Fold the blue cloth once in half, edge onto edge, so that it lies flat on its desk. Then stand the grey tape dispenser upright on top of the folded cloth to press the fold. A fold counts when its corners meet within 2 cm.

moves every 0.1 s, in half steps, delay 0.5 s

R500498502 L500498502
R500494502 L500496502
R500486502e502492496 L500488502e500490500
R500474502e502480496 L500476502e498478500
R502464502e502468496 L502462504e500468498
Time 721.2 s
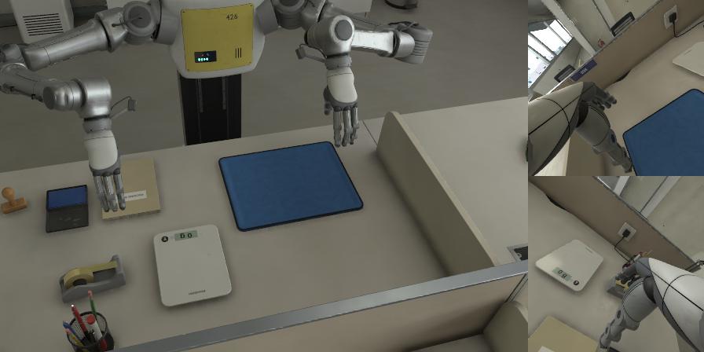C546 R421730462500600500525500403104t509490633i525612635m507613635r489613631e342693532 L555711501500600500475500597104t509510633i525388635m506387635r489387631e616693575

R502456504e502464494 L500454504e498462496
R500446502e504458496 L500446502e498454494
R500448502e504458496 L500448502e496454496
R500460502e502464496 L502462502e500466498
R502464504e502466496 L502464502e500468498
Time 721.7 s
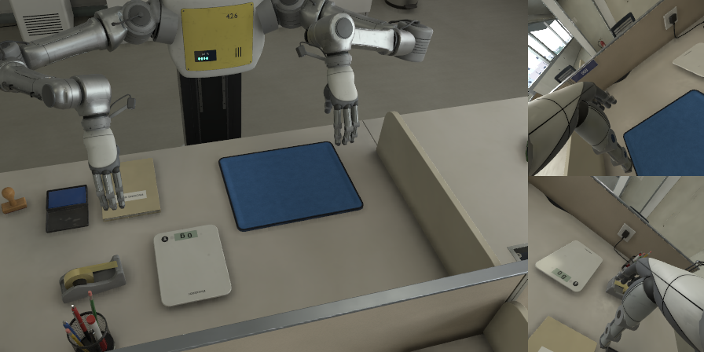C546 R421727461500600500525500403104t509490633i525612635m507613635r489613631e342688532 L555707501500600500475500597104t509510633i525388635m506387635r489387631e616689575

R502458502e502462496 L500458502e498462498
R500450502e504458496 L500452504e498456498
R500450502e502456496 L500450504e500454498
R500452504e502456496 L500452504e500454498
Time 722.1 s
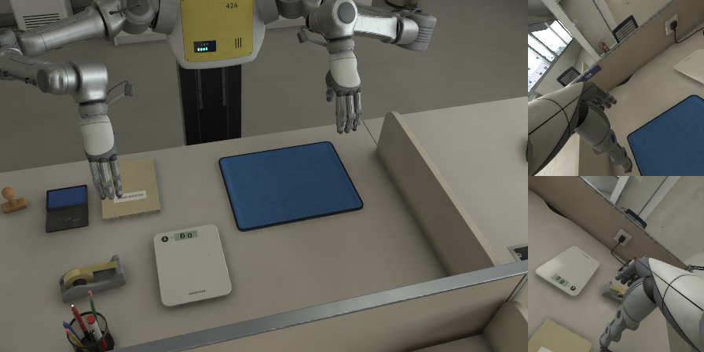C546 R421717461500600500525500403104t509490633i525612635m507613635r489613631e342680532 L555697501500600500475500597104t509510633i525388635m506387635r489387631e616680575

R500452502e502458496 L500454502e498456498
R500452502e502458496 L500454502e498456498
R500450502e504454496 L502450502e498454498
R500452504e502454496 L502452504e500456498
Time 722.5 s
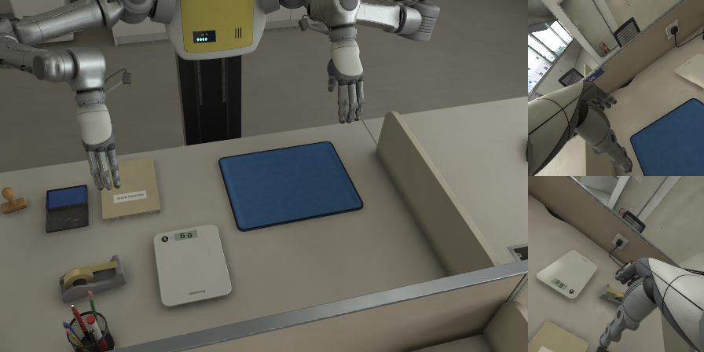C546 R421708461500600500525500403104t509490633i525612635m507613635r489613631e342671532 L555689501500600500475500597104t509510633i525388635m506387635r489387631e616671575

R502450504e504456496 L500452504e498456498
R502452502e504458496 L500454502e498456498
R500452502e504458496 L500454502e498456496
R500456502e502460496 L502456502e498460498
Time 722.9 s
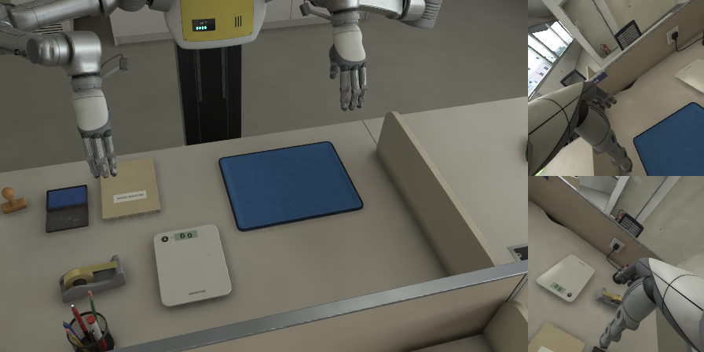C546 R421698461500600500525500403104t509490633i525612635m507613635r489613631e342661532 L555678501500600500475500597104t509510633i525388635m506387635r489387631e616661575

R500458502e502460496 L500456504e500460498
R502462502e502464496 L500462504e500462500
R500470504e502470496 L500472502e498470498
R500484504e500484496 L502484502
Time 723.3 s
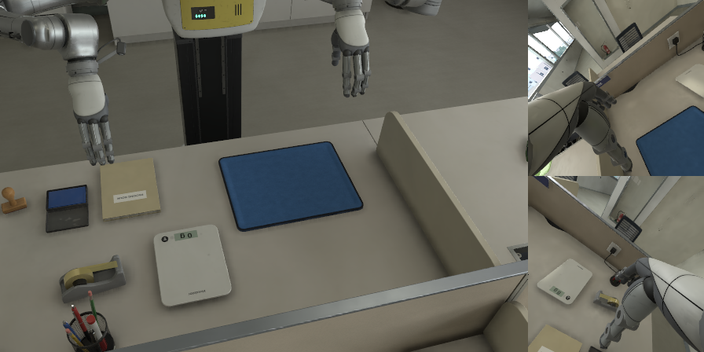C546 R421688461500600500525500403104t509490633i525612635m507613635r489613631e342652532 L555669501500600500475500597104t509510633i525388635m506387635r489387631e616652575

hold
hold
hold
hold
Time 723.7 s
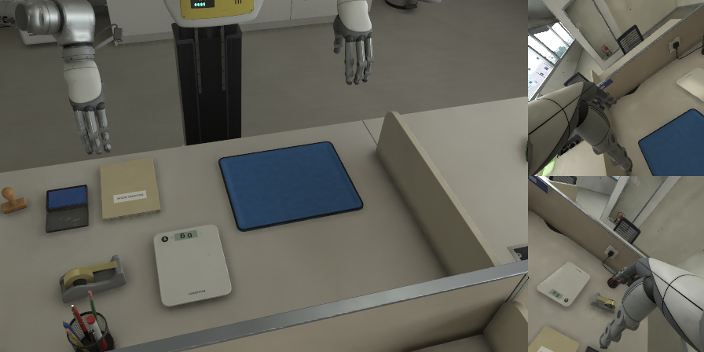C546 R421681461500600500525500403104t509490633i525612635m507613635r489613631e342644532 L555662501500600500475500597104t509510633i525388635m506387635r489387631e616644575

hold
R512508514t500503501i500497501m500497500r500497500 L500512510t500497501i500503501m500503500r500503500
R526524526500502500500t501507501i500493501m500493500r500493500 L500530516t501493501i500507501m500507500r500507500
R544542542500504500500t501509500i500490500m500490500r500490500 L502554524t502490500i500510500m500510500r500510500
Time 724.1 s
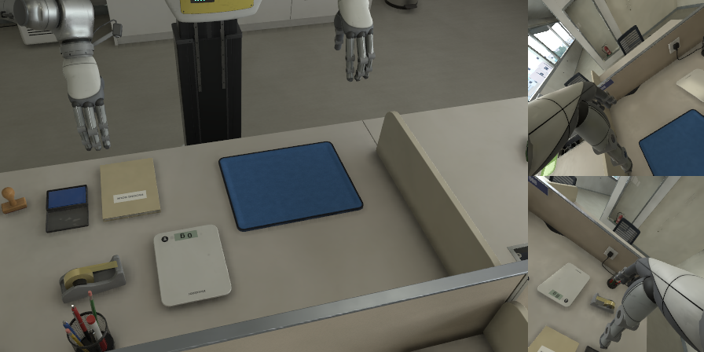C546 R421680461500600500525500403104t509490633i525612635m507613635r489613631e342643532 L555661501500600500475500597104t509510633i525388635m506387635r489387631e616643576

R555554555500504500500t502510500i500490499m500489500r500490500 L504570530t502490500i500510499m500511500r500510500
R563562563500504500500t502509500i500491499m500489500r500490500 L504584536t501491499i500509499m500511500r500510500
R565566567500506500500t502510500i500491500m500490500r500490500 L502590540t501491500i500509500m500511500r500510500
R563564565500506500500t502510500i500491500m500490500r500489500 L502590540t502490500i500510500m500510500r500511500
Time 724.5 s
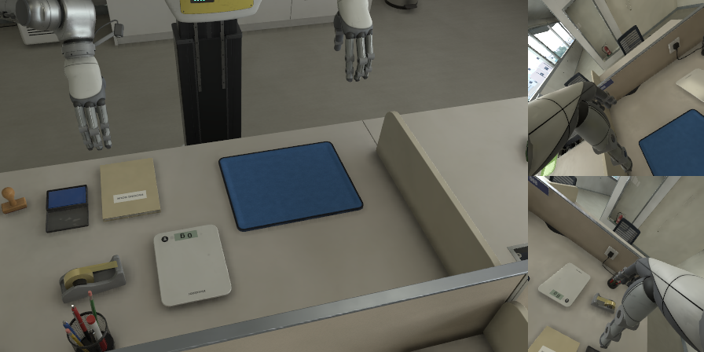C546 R423683464500600500524500403100t509493634i525608636m507609635r489610631e342644531 L555664502500600500475500597100t509507634i525391636m506391635r489390631e617645577

R559562561500504500500t502510500i500490500m500489500r500489500 L500586536t502490500i500510500m500510500r500511500e496592532
R557558559500504500500t502510500i500489500m500489500r500489500 L498580532t502489500i500511500m500511500r500511500e452690519
R555558557500504500500t502510500i500489500m500489500r500489500 L500580532500500500500t502490500i500511500m500511500r500511500e408748521
R555558557500504500500t502509500i500495500m500495500r500495500 L504584536t501491500i500505500m500505500r500505500e392724539
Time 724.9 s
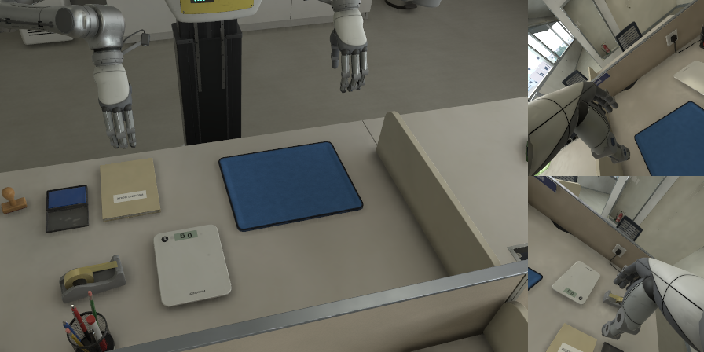C546 R437697477500600500520500402070t512508634i525594635m506594635r489594631e347651527 L555682510500600500475500597070t512492634i525406635m506407635r489406631e619654584

R559562561502504500500t500502500i500495500m500495500r500495500 L504588540t500498500i500504500m500505500r500505500e411658559
R561564565500506500500t500502500 L502590540t500498500i500503500e447596575
R565566567500506502500i500499500m500499500 L500592540t499500500i500501500m500501500e475556584
R565566567500504502500t501513498i500494499m500497499e582568479 L502592538t501488498i500506499m500503499e487536586
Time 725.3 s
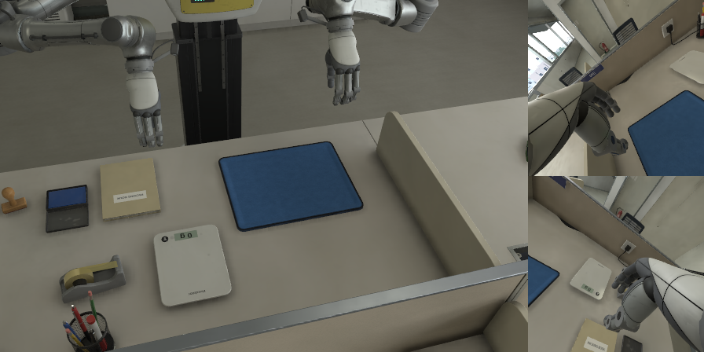C546 R447708487500600500517500402047t513519634i525582635m506581635r489582631e355662521 L555697515499600500476500597046t513481634i525419635m506419635r489418631e611687590

R565568565500504500500t500501500i500499500m500499500e586540471 L502592538t500499500i500501500m500501500e489528588
R565568565500504500500t500504500i500497500m500498500e592514463 L502594540500498500500t500496500i500503500m500502500e487524588
R565566565500506500500t499496501i500502501m500501501e604502459 L500592542t499504501i500498500m500499500
R561564563m500501500e608500465 L499584546i500499500m500499500
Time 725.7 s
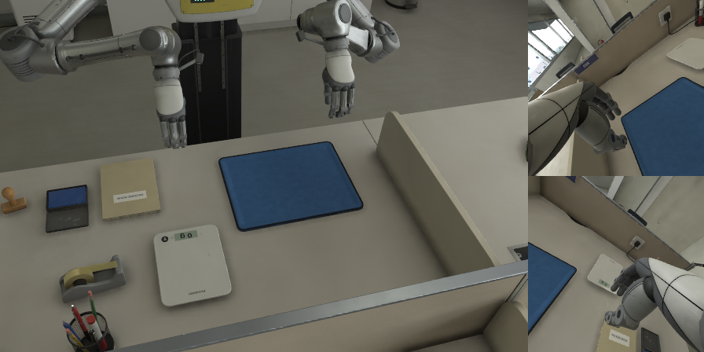C546 R462723501500600500513500401038t514523634i525577635m506577635r489577631e369677515 L556718524500600500475500597038t514477634i525423635m506423635r489423631e599711605

R559560563500504500500e612498471 L501574550
R557552559e612494477 L501560554
R553542555e606490483 L501544556
R543532546502500500500e590488489 L499530552
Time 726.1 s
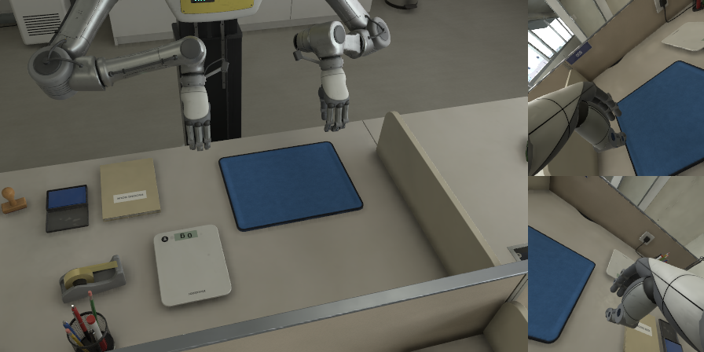C546 R473736512500600500510500401031t515528634i525575635m506575635r489577631e389682509 L556735530500600500474500597031t515473634i525425635m506425635r489423631e596716623

R532522534e572486493 L498518540
R518512522e546486495 L498510526
R508504510e522492498
R500500504e506494498
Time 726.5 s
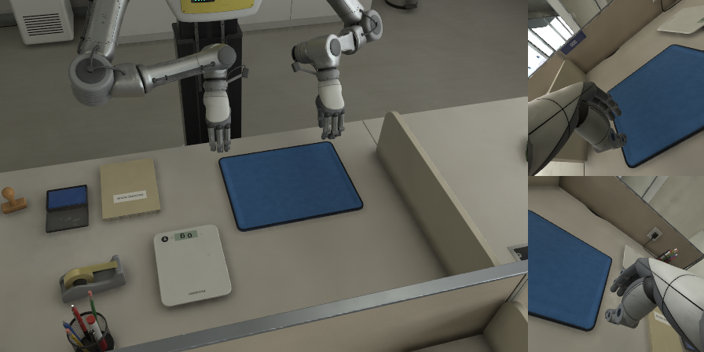C546 R487748525500600499508499400035t514526634i525576636m506576635r489577631e411682504 L557749542500600500474500597035t514475634i525424635m506424635r489423631e594716640

hold
hold
hold
hold
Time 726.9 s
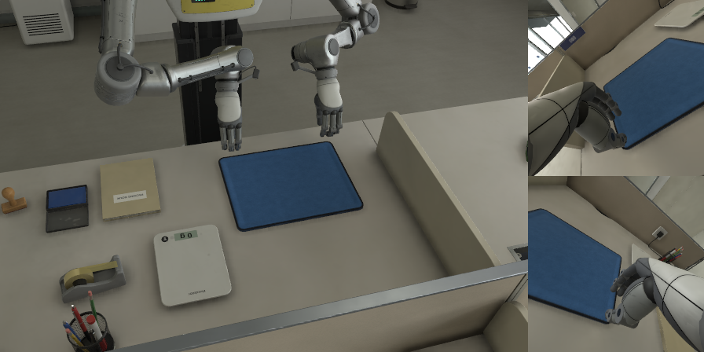C546 R490751529500600500508500400035t514526634i525576636m506576635r489577631e422679503 L557751547500600500474500597035t514475634i525424635m506424635r489423631e593715647

R496496502 L496496502
hold
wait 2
R498508502 L498508502
R498520502e508498500 L498520502
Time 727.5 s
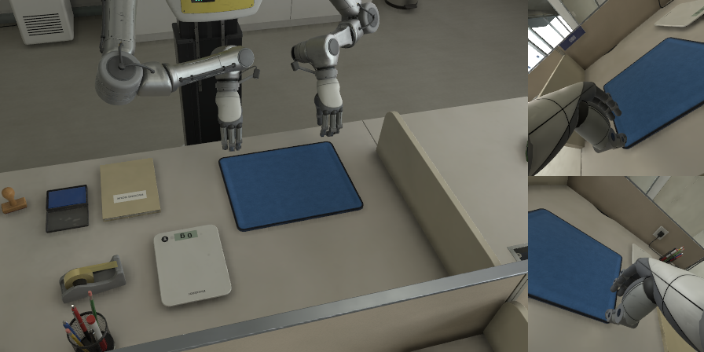C546 R490751529500600500508500400035t514526634i525576636m506576635r489577631e422679503 L557751547500600500474500597035t514475634i525424635m506424635r489423631e593715647

R496536502e518494500 L496536502
R496548502e524490498 L496546502
R496554502e526494500 L496554504
R496550502e528494500 L496552504
R496540502e524496500 L496540502
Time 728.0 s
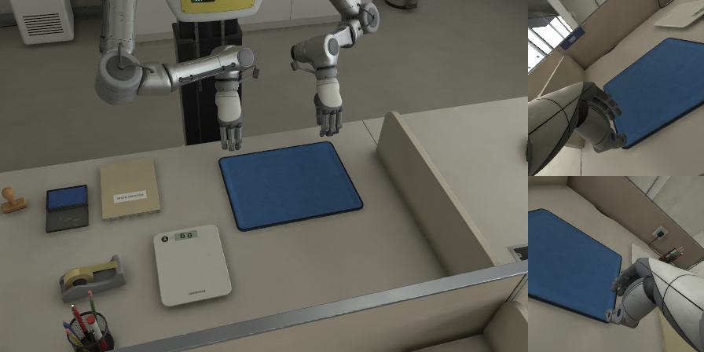C546 R490752529500600500508500400035t514526634i525576636m506576635r489577631e423679503 L557752547500600500474500597035t514475634i525424635m506424635r489423631e592716648

R498528500e518496500 L498528502
R498516502 L498518502
R498510502 L498512502
R498506502
